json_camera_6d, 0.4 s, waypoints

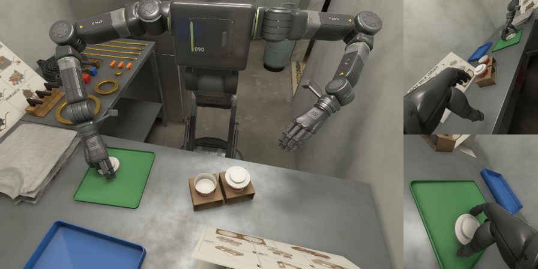R -362 117 879, 0 65 76, 43 69 -59, 96, tips 15 -9 123, 24 103 125, 6 103 125, -10 40 66, -21 39 60. L 300 22 778, -32 78 54, 73 -16 66, 89, tips 15 5 124, 21 -99 125, 4 -99 125, -13 -99 122, -27 -96 106. Base. Camera 763, 0 -65 -76
{"right": {"position": [-0.362, 0.117, 0.879], "rotation": [0.904, -0.325, 0.278, 0.428, 0.686, -0.589], "gripper": 0.096, "thumb": [0.015, -0.009, 0.123], "index": [0.024, 0.103, 0.125], "middle": [0.006, 0.103, 0.125], "ring": [-0.010, 0.040, 0.066], "little": [-0.021, 0.039, 0.060]}, "left": {"position": [0.300, 0.022, 0.778], "rotation": [-0.599, -0.606, 0.523, 0.734, -0.156, 0.661], "gripper": 0.089, "thumb": [0.015, 0.005, 0.124], "index": [0.021, -0.099, 0.125], "middle": [0.004, -0.099, 0.125], "ring": [-0.013, -0.099, 0.122], "little": [-0.027, -0.096, 0.106]}, "base": [0.000, 0.000, 0.000]}

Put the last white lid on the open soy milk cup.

{"right": {"position": [-0.362, 0.117, 0.881], "rotation": [0.904, -0.327, 0.276, 0.428, 0.690, -0.584], "gripper": 0.082, "thumb": [0.015, 0.000, 0.125], "index": [0.024, 0.096, 0.126], "middle": [0.006, 0.097, 0.125], "ring": [-0.010, 0.040, 0.067], "little": [-0.021, 0.039, 0.060]}, "left": {"position": [0.300, 0.023, 0.777], "rotation": [-0.599, -0.607, 0.522, 0.734, -0.156, 0.661], "gripper": 0.089, "thumb": [0.015, 0.005, 0.124], "index": [0.021, -0.099, 0.125], "middle": [0.004, -0.098, 0.125], "ring": [-0.012, -0.100, 0.122], "little": [-0.028, -0.099, 0.105]}, "base": [0.000, 0.000, 0.000]}
